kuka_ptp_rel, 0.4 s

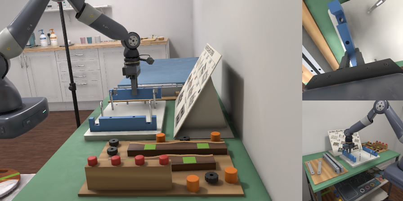R joints -28 51 73 0 55 28, 526 247 77, 0 0 -100, 0 -100 0, 20. Torso joints 509. Base. Camera 736 -913 379, -12 95 -28, 99 10 -7

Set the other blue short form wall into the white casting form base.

PTP_REL {A1 0.24, A2 0.38, A3 0.11, A4 0.15, A5 -0.47, A6 0.15}
GRIP(0.0)
